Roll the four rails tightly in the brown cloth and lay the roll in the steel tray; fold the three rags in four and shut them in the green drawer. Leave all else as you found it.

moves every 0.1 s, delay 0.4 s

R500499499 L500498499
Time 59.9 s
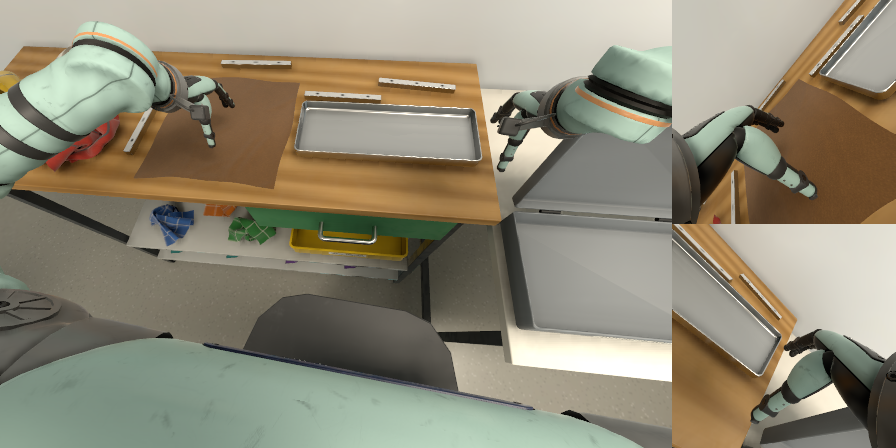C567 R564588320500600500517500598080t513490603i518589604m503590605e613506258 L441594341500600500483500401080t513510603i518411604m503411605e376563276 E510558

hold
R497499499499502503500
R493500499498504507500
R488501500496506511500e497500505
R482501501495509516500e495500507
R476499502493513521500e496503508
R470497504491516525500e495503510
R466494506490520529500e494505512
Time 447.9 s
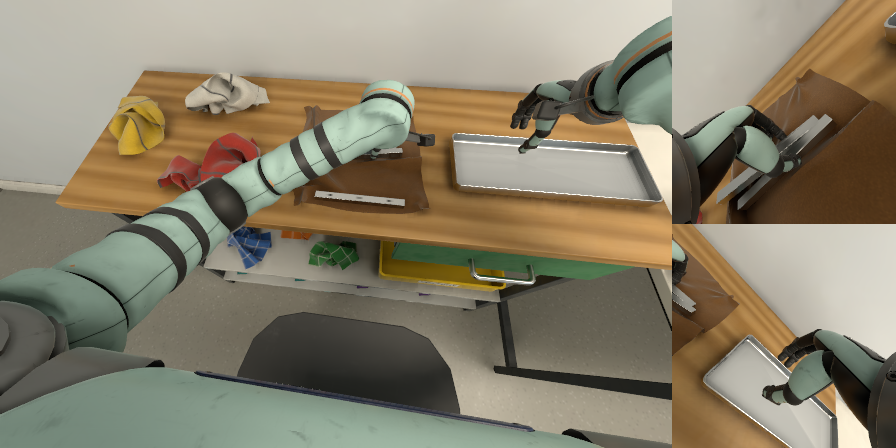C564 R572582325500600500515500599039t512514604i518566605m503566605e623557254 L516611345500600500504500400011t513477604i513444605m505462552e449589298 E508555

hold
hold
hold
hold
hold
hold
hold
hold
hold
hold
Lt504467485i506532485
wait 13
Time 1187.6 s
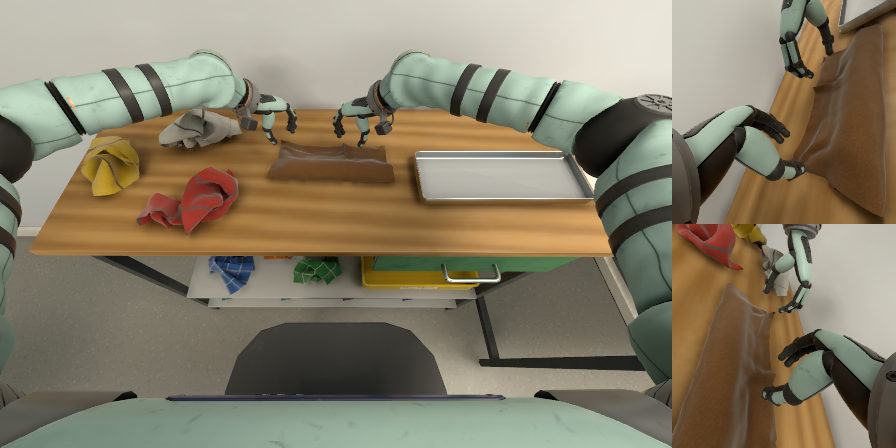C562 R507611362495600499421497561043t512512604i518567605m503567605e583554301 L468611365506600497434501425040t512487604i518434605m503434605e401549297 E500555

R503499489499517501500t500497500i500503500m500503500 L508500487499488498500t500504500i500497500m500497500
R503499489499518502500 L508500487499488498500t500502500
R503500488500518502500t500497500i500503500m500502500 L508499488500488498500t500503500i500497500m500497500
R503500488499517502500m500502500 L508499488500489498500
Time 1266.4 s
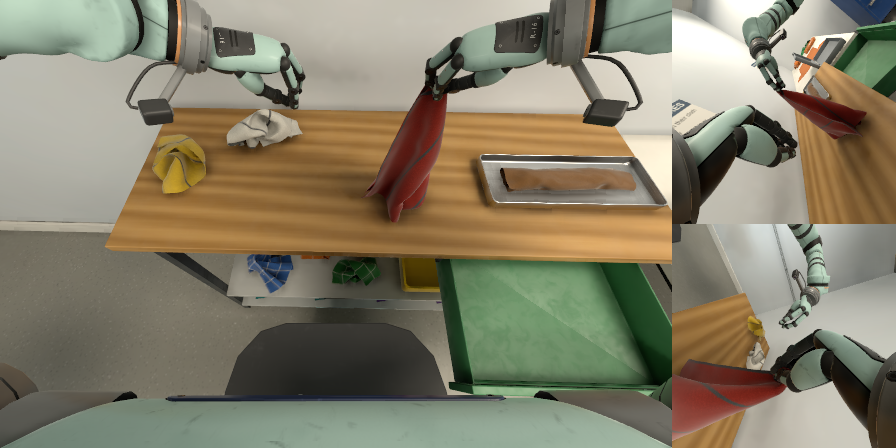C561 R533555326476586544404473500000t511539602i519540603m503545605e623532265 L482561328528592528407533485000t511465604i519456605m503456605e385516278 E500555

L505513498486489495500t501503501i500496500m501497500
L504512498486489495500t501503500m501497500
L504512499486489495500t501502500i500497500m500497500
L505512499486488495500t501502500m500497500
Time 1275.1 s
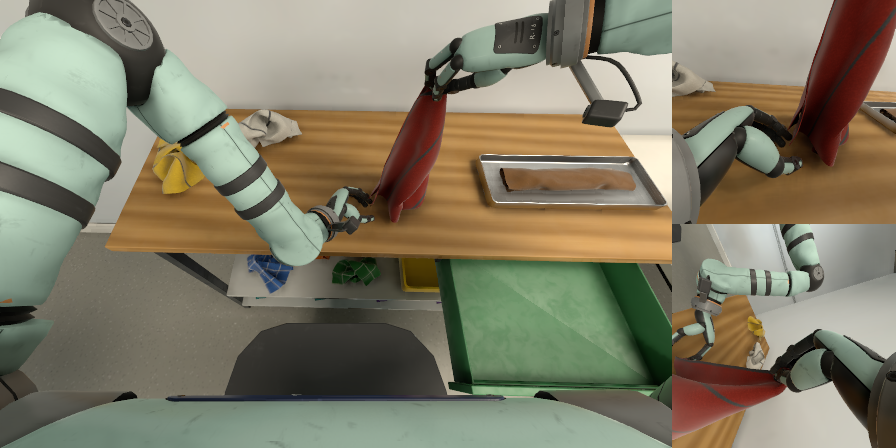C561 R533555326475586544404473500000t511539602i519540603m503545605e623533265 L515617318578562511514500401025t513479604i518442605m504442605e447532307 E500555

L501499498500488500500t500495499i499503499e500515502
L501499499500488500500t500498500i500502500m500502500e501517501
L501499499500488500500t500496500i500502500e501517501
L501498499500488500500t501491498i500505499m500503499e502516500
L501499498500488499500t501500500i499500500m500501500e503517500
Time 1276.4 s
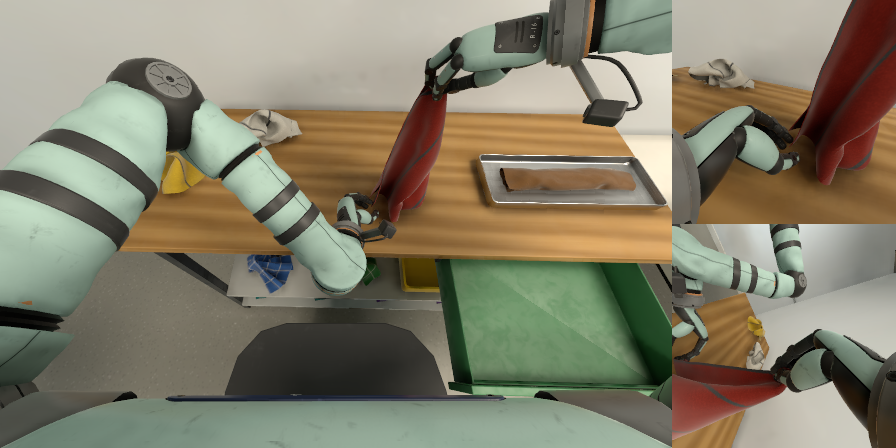C561 R533555326475586544404473500000t511539602i519540603m503545605e623533265 L517616318566562543555500416014t513473604i518446605m504446605e451547307 E500555

L504492502e496504500
L502495501
hold
hold
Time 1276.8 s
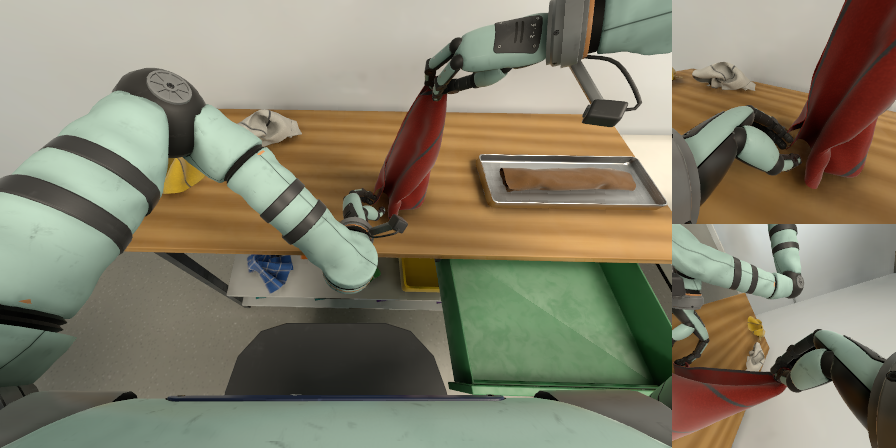C561 R533555326475586544404473500000t511539602i519540603m503545605e623533265 L520613319565562544557500418018t513476604i518445605m504446606e450550307 E500555

hold
hold
hold
hold
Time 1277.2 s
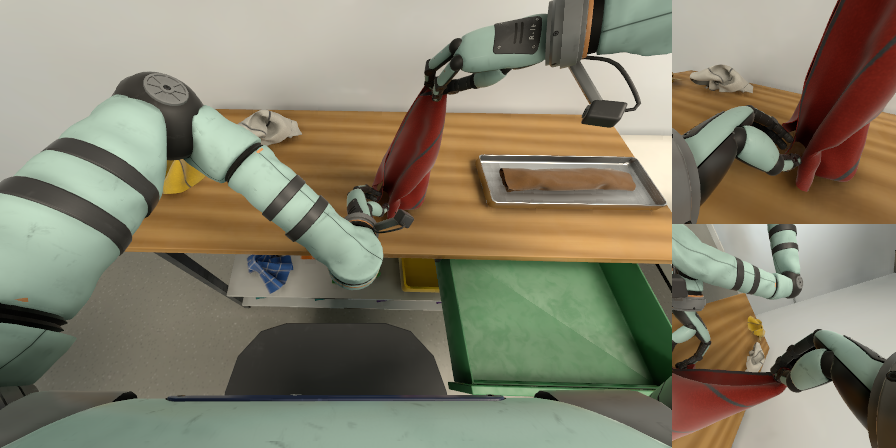C561 R533555326475586544404473500000t511539602i519540603m503545605e623533265 L521612320565562544557500418018t513476604i518445605m504446606e449550307 E500555

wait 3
L498499500
L497499502e492507501
L497498503e489510501
L497499503e490509500
L497498503e491508499
L497499502e492509499
L497499502e491509500
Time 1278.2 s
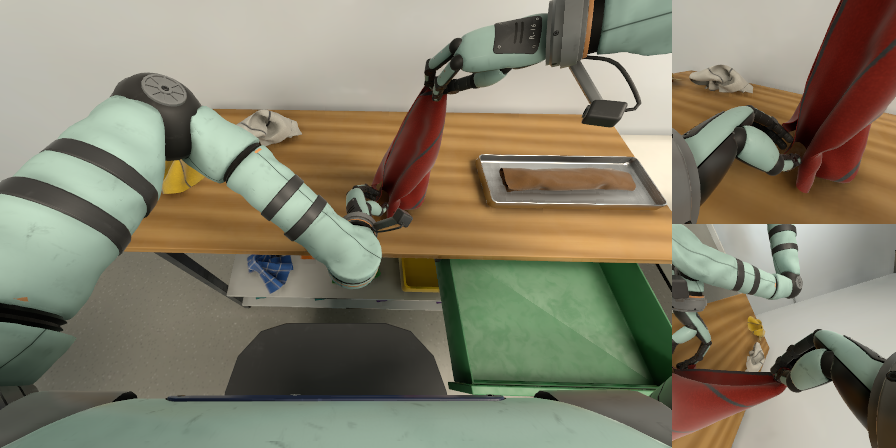C561 R533555326475586544404473500000t511539602i519540603m503545605e623533265 L520612321565562544556500417018t513476604i518445605m504446606e448551307 E500555

L497498502e491508499
L497499503e491508499
L497499503e492508499
hold
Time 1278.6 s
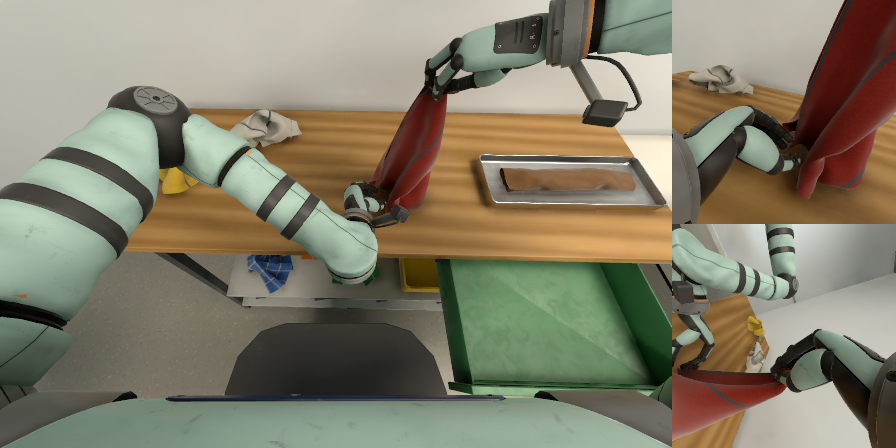C561 R533555326475586544404473500000t511539602i519540603m503545605e623533265 L519612322565562544557500418018t513476604i518445605m504446606e443555307 E500555

hold
L499498499
hold
hold
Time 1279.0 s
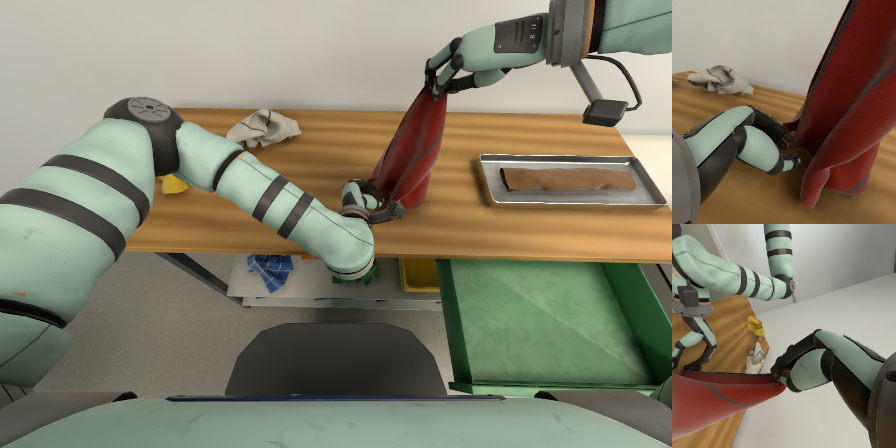C561 R533555326475586544404473500000t511539602i519540603m503545605e623533265 L519612324565562544557500417018t513476604i518445605m504446606e441558307 E500555

L499499499
L500500500e497506499
L501501502e496511498
L502502502e496512497
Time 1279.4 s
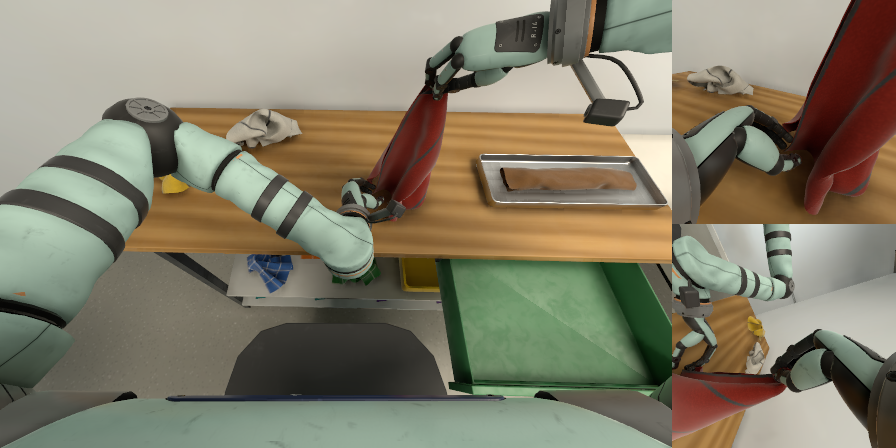C561 R533555326475586544404473500000t511539602i519540603m503545605e623533265 L518612324565562544556500417018t513476604i518445605m504446606e441558307 E500555

L502502502e497511497
L502502502e497511497
L502502502e497512497
L502502502e497512497
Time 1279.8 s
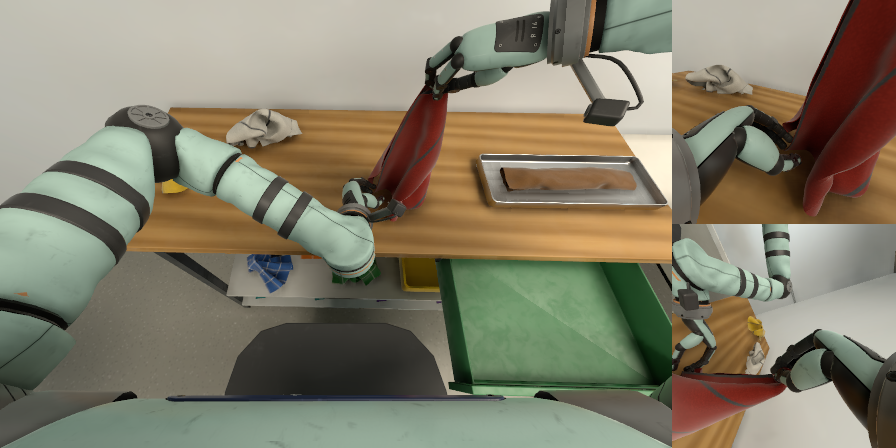C561 R533555326475586544404473500000t511539602i519540603m503545605e623533265 L519613325565562544556500417018t513476604i518445605m504446606e440561306 E500555

L501501502e497511497
L500500501
hold
hold
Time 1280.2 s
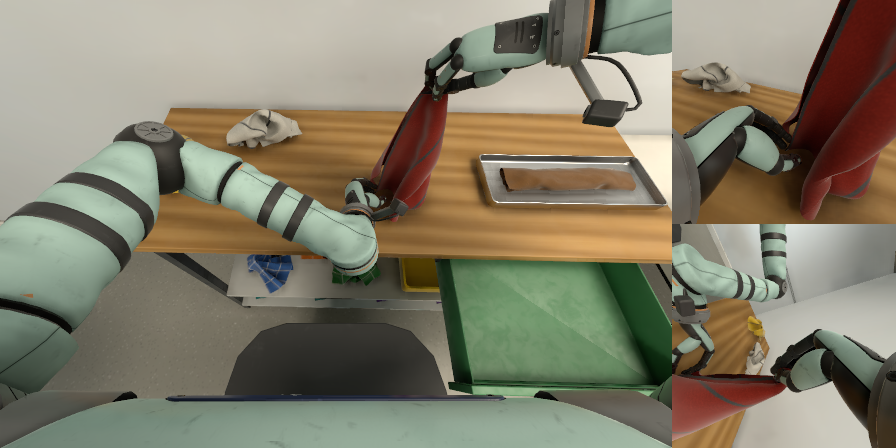C561 R533555326475586544404473500000t511539602i519540603m503545605e623533265 L520614326565562544557500418018t513476604i518445605m504446606e439565305 E500555

hold
hold
hold
hold
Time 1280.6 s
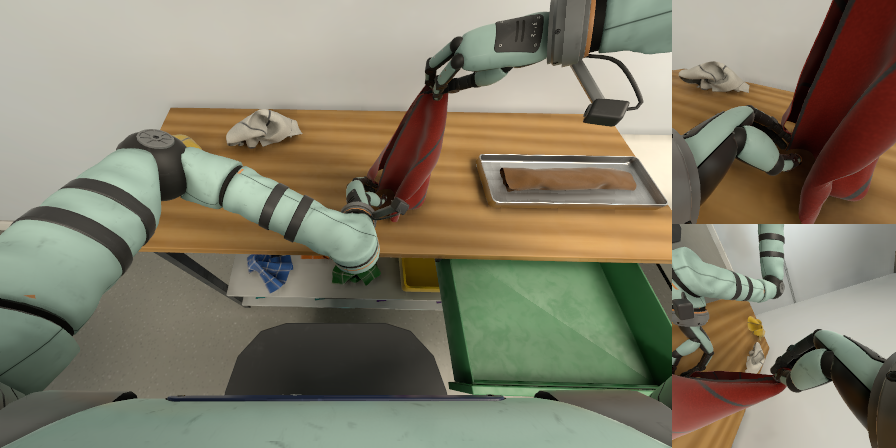C561 R533555326475586544404473500000t511539602i519540603m503545605e623533265 L521615327565562544556500417018t513476604i518445605m504446606e438567304 E500555

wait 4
L498500499
L497501499e494509497
L496502499e492513495
L495501499e493511496
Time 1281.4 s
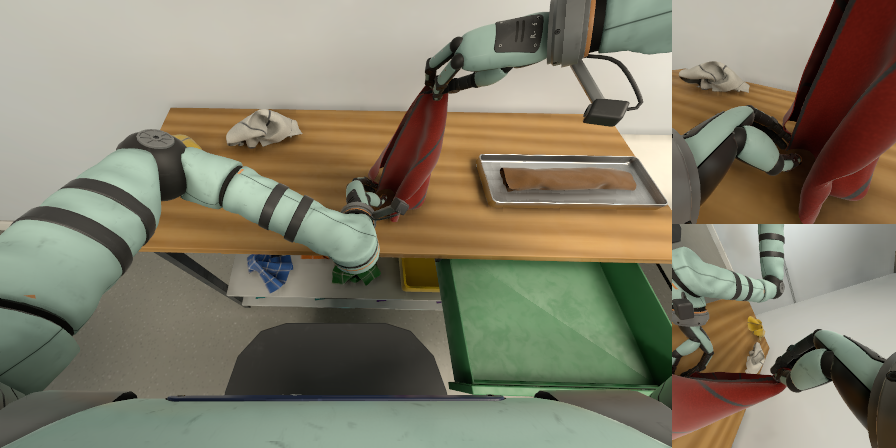C561 R533555326475586544404473500000t511539602i519540603m503545605e623533265 L521615327565562544556500417018t513476604i518445605m504446606e438567304 E500555

L495501500
L496502500
hold
hold
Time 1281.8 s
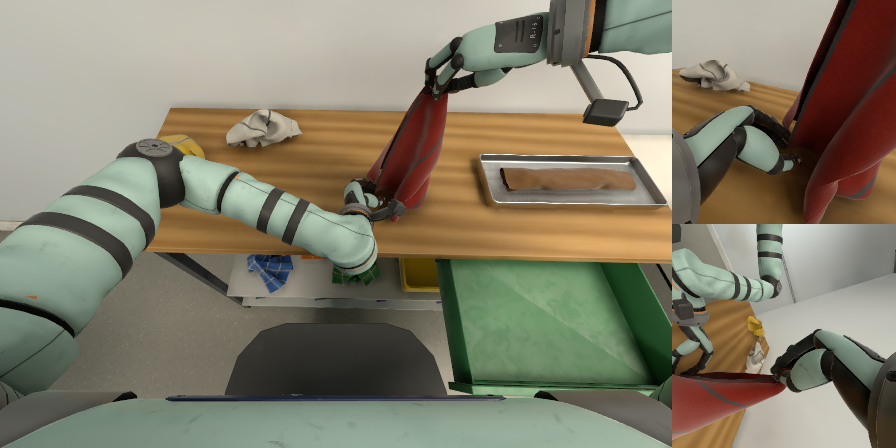C561 R533555326475586544404473500000t511539602i519540603m503545605e623533265 L520616327565562544556500417018t513476604i518445605m504446606e437570303 E500555

hold
hold
hold
hold
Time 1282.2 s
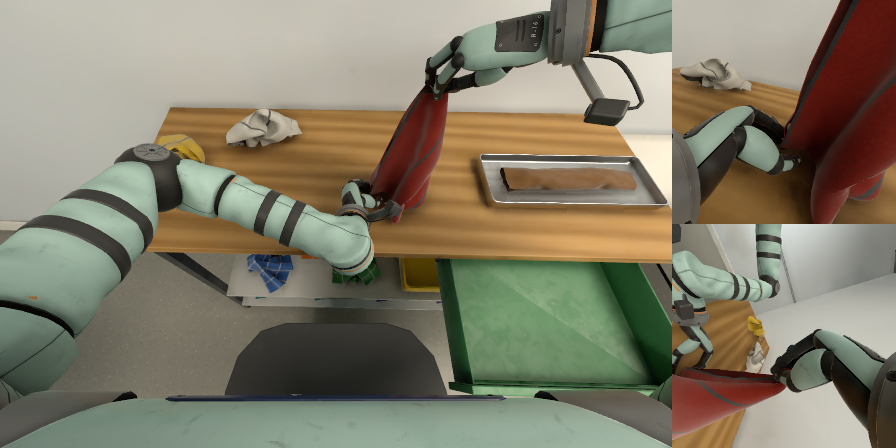C561 R533555326475586544404473500000t511539602i519540603m503545605e623532265 L519617327565562544556500417018t513476604i518445605m504446606e435572302 E500555

hold
hold
hold
hold
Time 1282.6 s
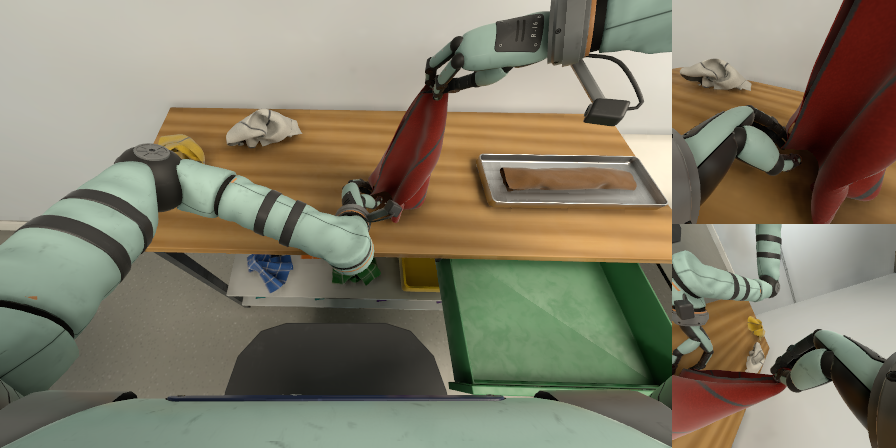C561 R533555326475586544404473500000t511539602i519540603m503545605e623532265 L519617327565562544556500417018t513476604i518445605m504446606e435572302 E500555

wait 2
L500497499
L500495500
L501495501
L501495501
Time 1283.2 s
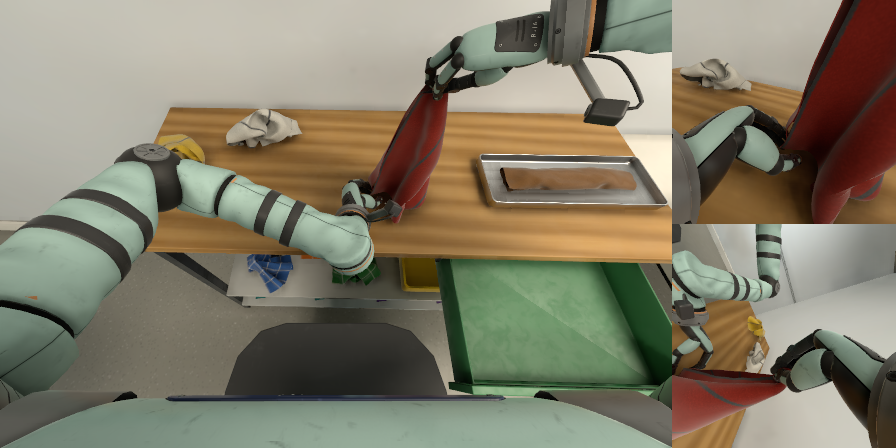C561 R533555326475586544404473500000t511539602i519540603m503545605e623532265 L519617327565562544556500417018t513476604i518445605m504446606e435572302 E500555

L501495500
L501495500
hold
hold
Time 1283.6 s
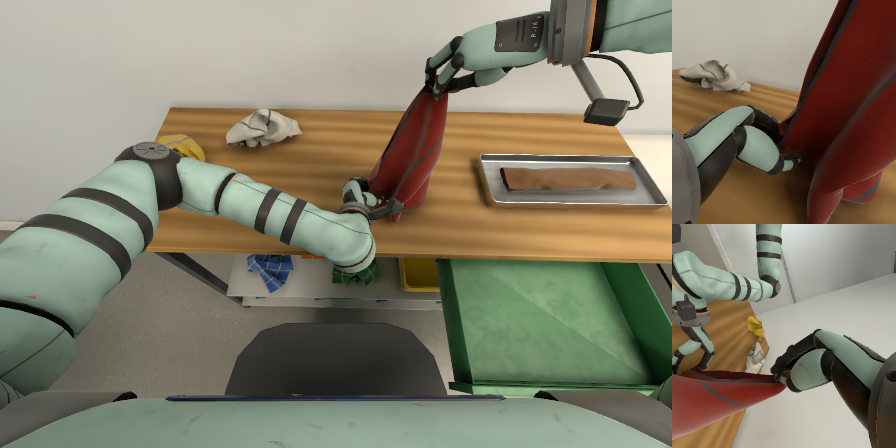C561 R533555326475586544404473500000t511539602i519540603m503545605e623532265 L519615328565562544556500417018t513476604i518445605m504446606e436571303 E500555

hold
L498498500t500497500i500504500m500504500
Lt500497499i500503499m500502499
Lt501490497i500507498m500504498
Lt500496500i500504500m500505500
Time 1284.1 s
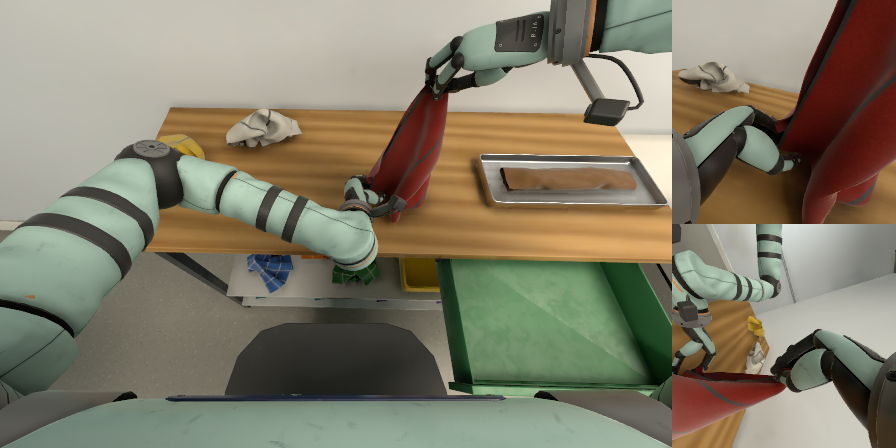C561 R533555326475586544404473500000t511539602i519540603m503545605e623532265 L520615328565562544556500417018t513476604i518445605m504446606e436571303 E500555

Lt499499501m500504501
Lt499501502i500502501m500503501
Lt500498501i500504500m500505500
Lt500496500i500505500m500506500
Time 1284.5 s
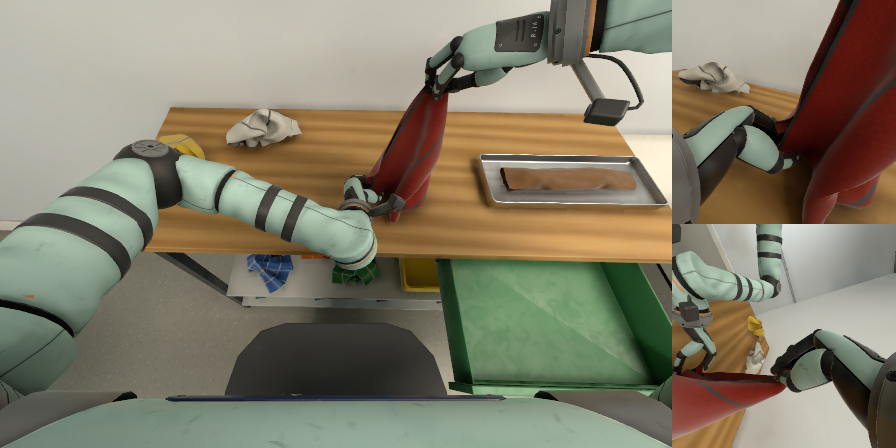C561 R533555326475586544404473500000t511539602i519540603m503545605e623532265 L520614328565562544556500417008t513470603i518450604m504449604e436571303 E500555

Lt500495500i500505500m500506500
Lt500495500i500505500m500506500
Lt500494500i500506499m500505500
Lt500492499i500507498m500504499
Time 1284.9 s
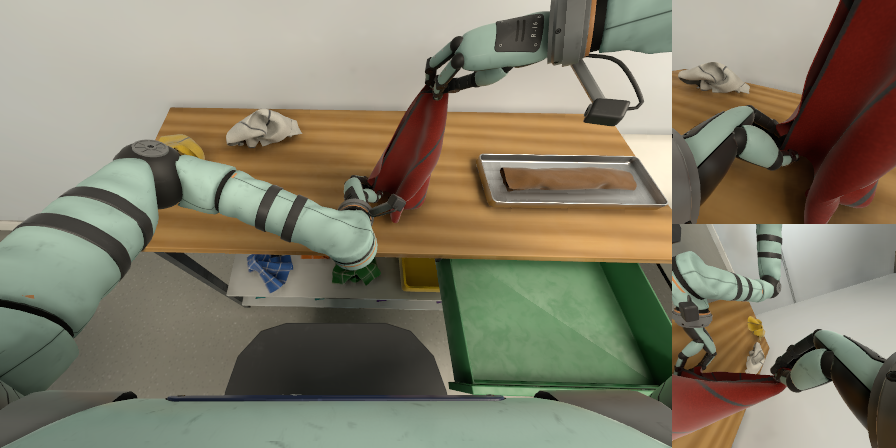C561 R533555326475586544404473500000t511539602i519540603m503545605e623532265 L520614328565562544556500417003t513470605i518454605m504454606e436571303 E500555

Lt500488496i499508497m500505497
Lt502479492i498513494m501508495
Lt503472488i497518492m501510495
Lt503472488m501509495
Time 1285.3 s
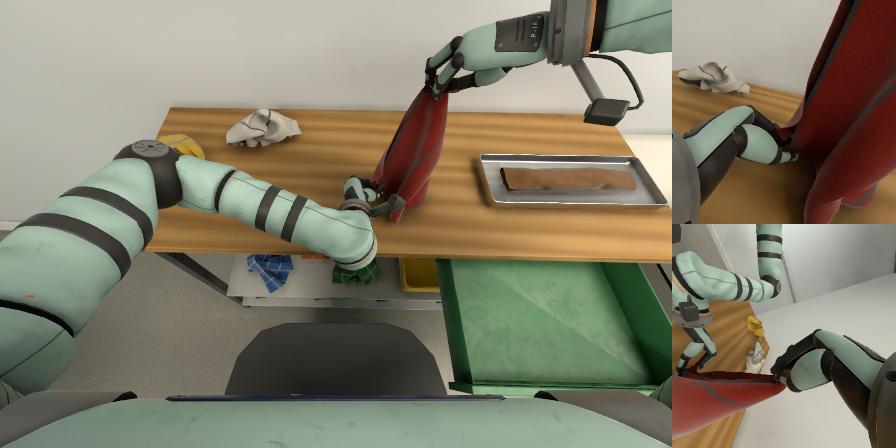C561 R533555326475586544404473500000t511539602i519540603m503545605e623532265 L520614328565562544556500417000t513469606i518456606m503459607e436571303 E500555

hold
hold
hold
L494495499500501501500
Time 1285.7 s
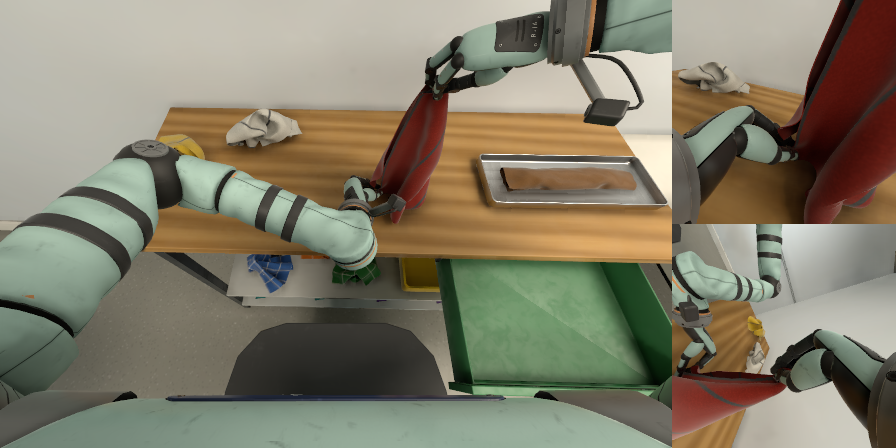C561 R533555326475586544404473500000t511539602i519540603m503545605e623532265 L520614328565562544556500417000t513469606i518457606m504461606e436571303 E500555

R500499499 L489492498500503503500
R500499499 L487491497500503503500
R500499499 L487490497500502503500
R500499499 L488490497501503503500
R500499499 L489491497501503503500
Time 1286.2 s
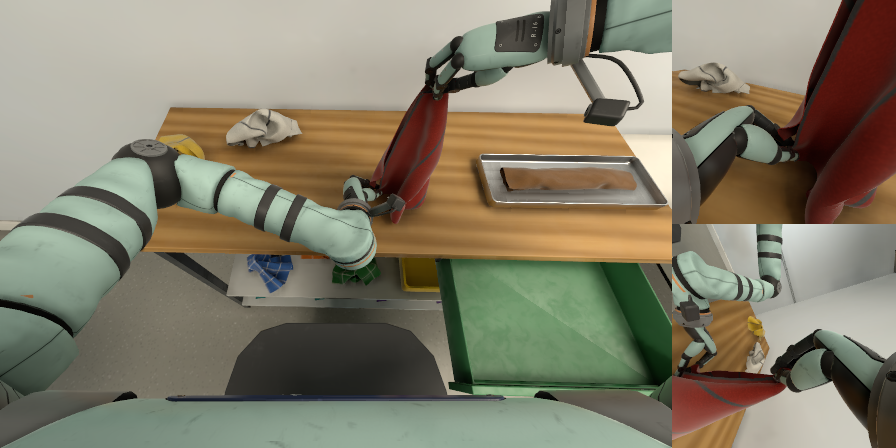C561 R533555326475586544404473500000t511539602i519540603m503545605e623533265 L518614328565563544555501417000t513469606i518458606m504462606e433569303 E500555

R500499499 L488491498500502503500
R500499499 L488491498500502503500
R500499500 L488491497500503503500
L488492497500503504500e489488500
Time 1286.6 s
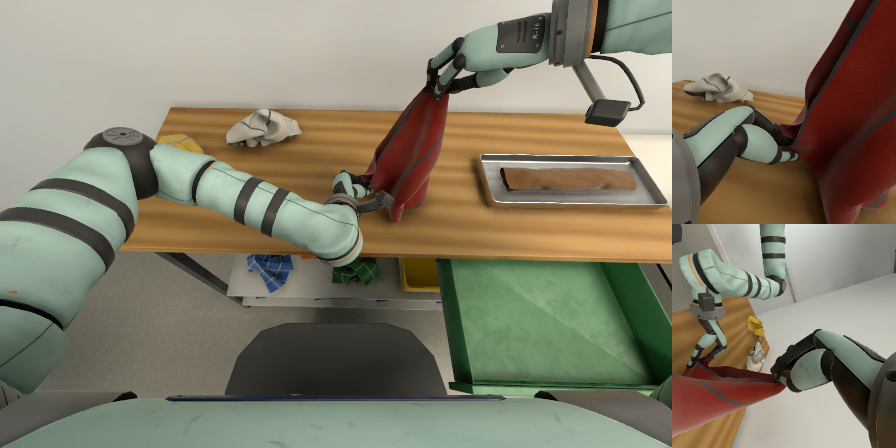C561 R534555326475586544404473500000t511539602i519540603m503545605e624533265 L513610327563565541552504414000t513469606i518458606m504462605e428565304 E500555

R499499499 L492494498e494491501
hold
hold
hold
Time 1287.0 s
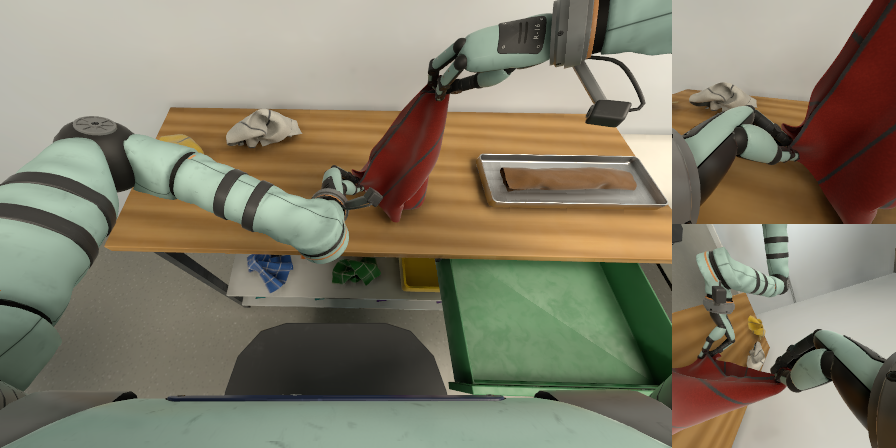C561 R534555326475586544404473500000t511539602i519540603m503545605e624533264 L508607326562569539548506412000t513469606i518458606m504462605e423560304 E500555

hold
hold
R498498498
hold
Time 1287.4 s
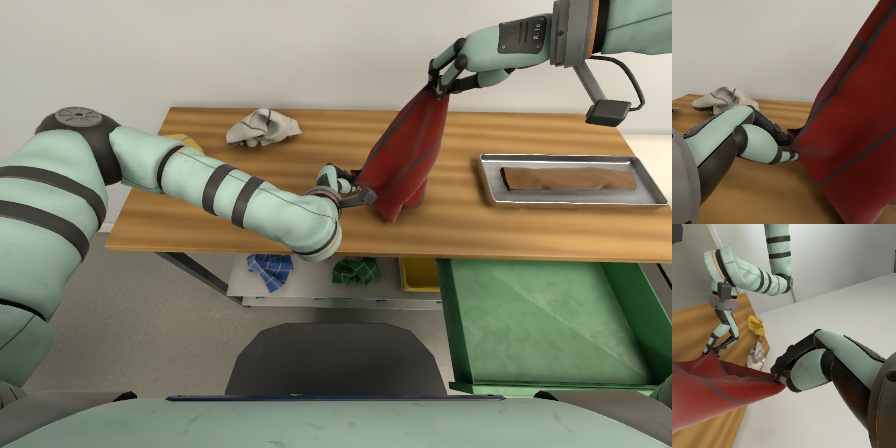C562 R534555326475586544404473500000t511539602i519540603m503545605e624533264 L507606326561569538547507412000t513469606i518458606m504462605e422559304 E500555

hold
R498498499
hold
hold
